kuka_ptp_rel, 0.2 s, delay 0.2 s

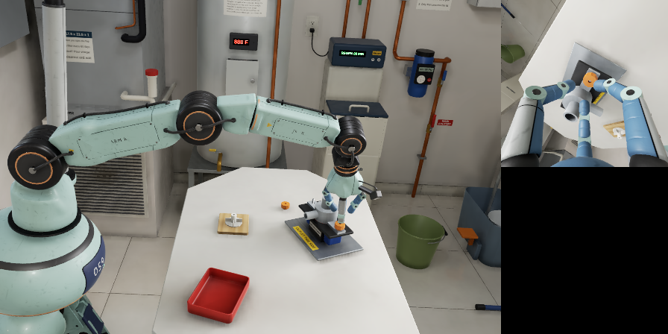R joints -5 62 35 14 71 162, 713 122 130, 10 24 -96, -93 -31 -18, 34, tips 0 -25 147, 21 13 147, -22 12 147. Torso joints 302. Base. Camera 474 -980 807, -1 89 -45, 100 4 5

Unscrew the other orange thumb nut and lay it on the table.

PTP_REL {A1 -0.04, A2 0.96, A3 0.27, A4 0.10, A5 -1.19, A6 -0.26}
GRIP(33.4)
